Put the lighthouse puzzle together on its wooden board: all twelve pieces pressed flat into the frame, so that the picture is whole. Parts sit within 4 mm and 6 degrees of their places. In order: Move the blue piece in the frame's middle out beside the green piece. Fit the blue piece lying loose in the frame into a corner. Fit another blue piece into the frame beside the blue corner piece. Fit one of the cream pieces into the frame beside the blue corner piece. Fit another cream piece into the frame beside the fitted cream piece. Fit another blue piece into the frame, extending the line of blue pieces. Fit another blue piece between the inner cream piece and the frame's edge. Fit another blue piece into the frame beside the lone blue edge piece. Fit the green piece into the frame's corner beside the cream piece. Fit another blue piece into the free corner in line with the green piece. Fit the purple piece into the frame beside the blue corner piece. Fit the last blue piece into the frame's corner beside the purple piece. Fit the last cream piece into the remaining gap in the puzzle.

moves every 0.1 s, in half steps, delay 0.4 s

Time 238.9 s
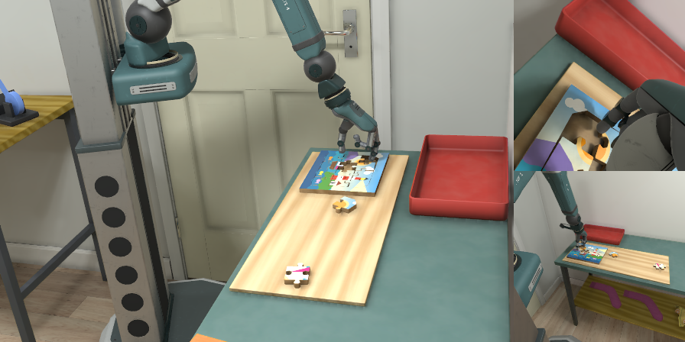C524 R546661621486598512588518456040t515509625i515585626m507543574e489526638

R498510499
R501506498
R503506499
R503506499
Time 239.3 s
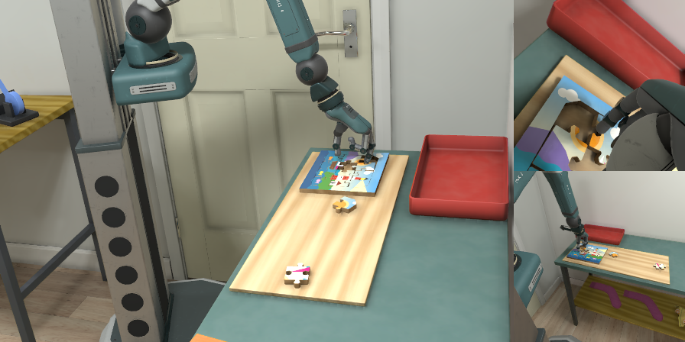C524 R543662618490599511587514454039t515509625i515584625m507543574e488525637

R503506499i500503500
Ri501504500
hold
Ri501506501
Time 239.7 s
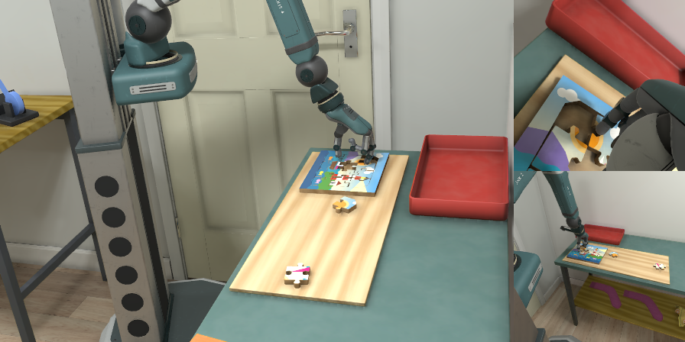C524 R543662618490599511587514454038t515509625i515581625m507543574e488526637

hold
Ri500507501
R501504503i500507500
R500504500i500508500
hold
R500502500
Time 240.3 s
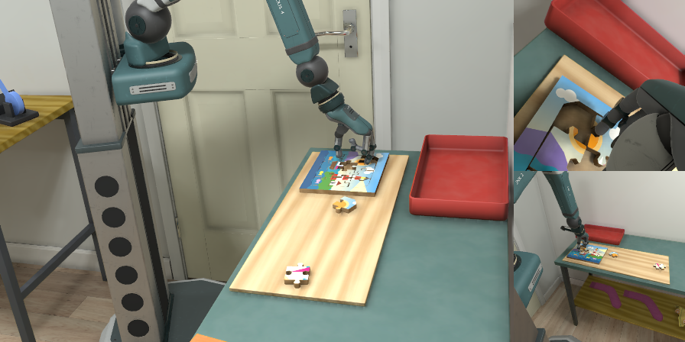C524 R544662618491599511587513453038t515509625i516581626m507543574e488526637

R501504498i499506499
R501504498
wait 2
R499496497
R497490498i499505500
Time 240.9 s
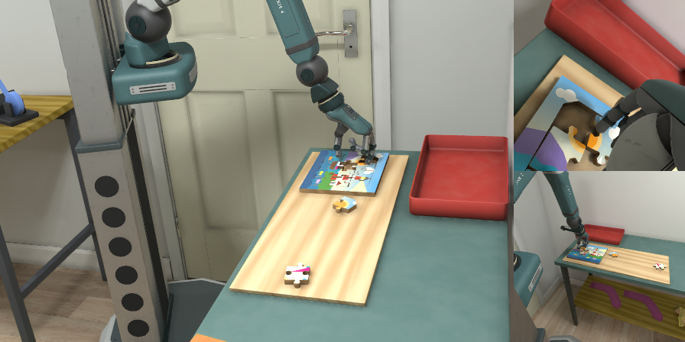C524 R543662618490599511587514453039t515509625i516584626m507543574e488526637

R488486497502502501500i499502500
R475486495501504503500i500496500
R462488491502506504500i500495500
R453496490502506504500
R456500490502506504500
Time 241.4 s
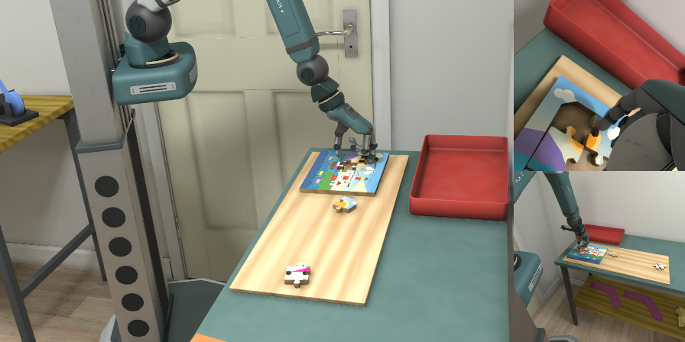C524 R543661617490599511587514453042t515509625i515589625m507543574e487525637

R467506492501504503500
R482514495501502503500
R492520497
R498518499
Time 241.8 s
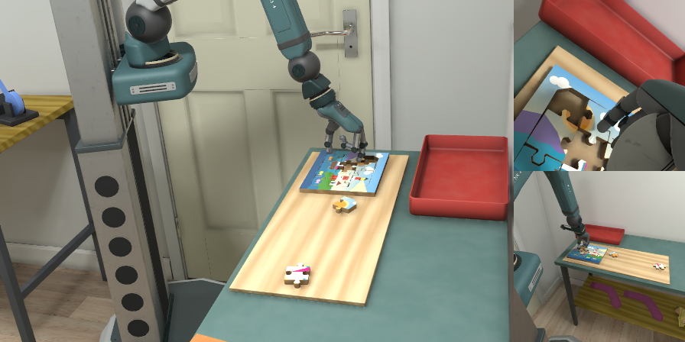C524 R536659616488599512585516450040t515509625i515585625m507543574e484522636

R501512498
R503506499
R504502501
R506500502
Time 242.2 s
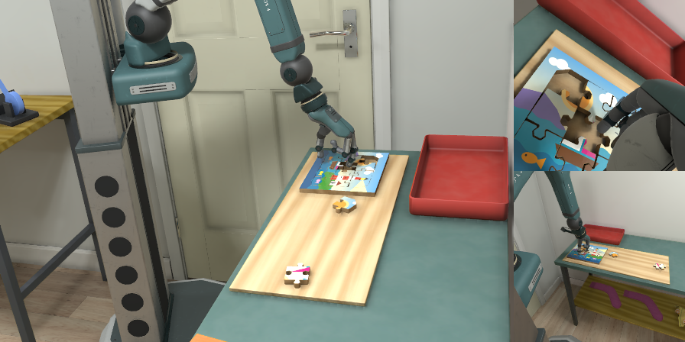C524 R532661615487598513584518449040t515509625i515584625m507543574e484523634

R505500503
R504500505500498500500
hold
R502500501i501499500
